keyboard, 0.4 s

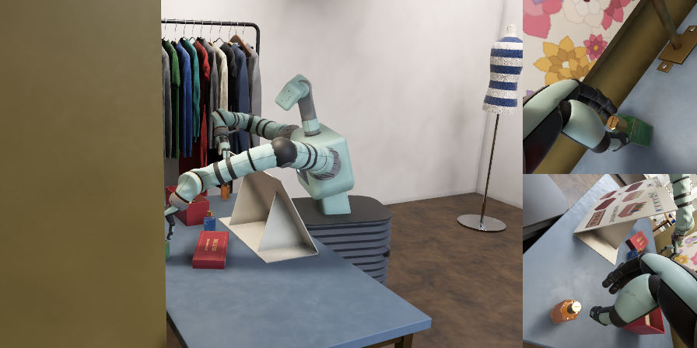R -133 551 2137, 0 100 0, 19 0 -98, 30, tips 12 18 104, 18 61 106, 3 61 105. L -290 635 1515, 0 100 0, 97 0 25, 30, tips 12 -18 104, 18 -61 105, 4 -61 106. Base. Camera 707, 1 27 96, 100 -3 0

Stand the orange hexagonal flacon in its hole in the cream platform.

L> x19 thumb 0 -12 0 index 0 11 0 middle 0 12 0
